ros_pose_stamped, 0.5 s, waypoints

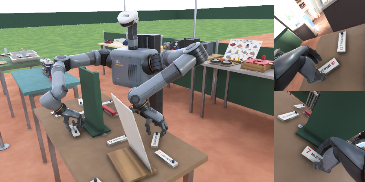R 521 -79 37, 2 -3 -100, -90 44 -3, 27, tips 17 24 123, 25 68 125, 6 68 125, -13 40 61. L 349 336 48, -1 -1 -100, 37 -93 1, 44, tips 17 -16 124, 26 -77 125, 6 -77 125, -13 -40 66. Base. Camera 1163 803 612, -77 -54 -34, -57 82 -3
right_pose: {position: {x: 0.5213, y: -0.0792, z: 0.0371}, orientation: {x: -0.529, y: 0.849, z: -0.016, w: 0.001}}
right_gripper: {position: 0.0272}
right_thumb: {thumb_x: 0.0169, thumb_y: 0.0240, thumb_z: 0.1235}
right_index: {index_x: 0.0254, index_y: 0.0677, index_z: 0.1248}
right_middle: {middle_x: 0.0056, middle_y: 0.0676, middle_z: 0.1247}
right_ring: {ring_x: -0.0132, ring_y: 0.0402, ring_z: 0.0613}
left_pose: {position: {x: 0.3488, y: 0.3362, z: 0.0476}, orientation: {x: 0.982, y: 0.191, z: -0.004, w: 0.005}}
left_gripper: {position: 0.0442}
left_thumb: {thumb_x: 0.0167, thumb_y: -0.0164, thumb_z: 0.1237}
left_index: {index_x: 0.0263, index_y: -0.0769, index_z: 0.1248}
left_middle: {middle_x: 0.0056, middle_y: -0.0774, middle_z: 0.1251}
left_ring: {ring_x: -0.0131, ring_y: -0.0400, ring_z: 0.0664}
base: {forward: 0.0000, left: 0.0000, turn_left: 0.000}

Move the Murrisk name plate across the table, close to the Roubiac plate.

right_pose: {position: {x: 0.4763, y: -0.1703, z: 0.0735}, orientation: {x: -0.368, y: 0.929, z: -0.039, w: -0.008}}
right_gripper: {position: 0.0123}
right_thumb: {thumb_x: 0.0180, thumb_y: 0.0366, thumb_z: 0.1206}
right_index: {index_x: 0.0244, index_y: 0.0611, index_z: 0.1235}
right_middle: {middle_x: 0.0056, middle_y: 0.0609, middle_z: 0.1227}
right_ring: {ring_x: -0.0132, ring_y: 0.0402, ring_z: 0.0579}
left_pose: {position: {x: 0.3486, y: 0.3358, z: 0.0479}, orientation: {x: 0.982, y: 0.191, z: -0.003, w: 0.004}}
left_gripper: {position: 0.0437}
left_thumb: {thumb_x: 0.0168, thumb_y: -0.0157, thumb_z: 0.1237}
left_index: {index_x: 0.0262, index_y: -0.0770, index_z: 0.1248}
left_middle: {middle_x: 0.0056, middle_y: -0.0766, middle_z: 0.1250}
left_ring: {ring_x: -0.0133, ring_y: -0.0399, ring_z: 0.0657}
base: {forward: -0.0001, left: 0.0000, turn_left: -0.001}
